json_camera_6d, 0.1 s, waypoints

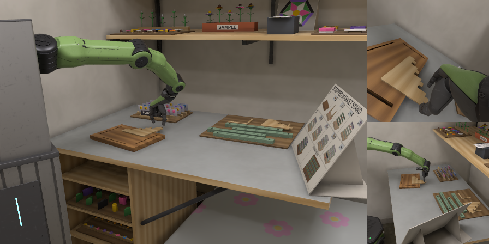R -118 -2 1693, 3 95 30, -78 -16 60, 31, tips 15 15 124, 15 78 126, 6 43 74, -10 40 66. Base. Camera 559, -3 -95 -30
{"arm": {"position": [-0.118, -0.002, 1.693], "rotation": [-0.622, 0.249, -0.743, -0.783, -0.164, 0.600], "gripper": 0.031, "thumb": [0.015, 0.015, 0.124], "index": [0.015, 0.078, 0.126], "middle": [0.006, 0.043, 0.074], "ring": [-0.010, 0.040, 0.066]}, "base": [0.000, 0.000, 0.000]}

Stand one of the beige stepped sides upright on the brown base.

{"arm": {"position": [-0.119, 0.001, 1.693], "rotation": [-0.624, 0.264, -0.735, -0.780, -0.167, 0.603], "gripper": 0.030, "thumb": [0.015, 0.014, 0.125], "index": [0.015, 0.078, 0.126], "middle": [0.006, 0.043, 0.075], "ring": [-0.010, 0.040, 0.067]}, "base": [0.000, 0.000, 0.000]}
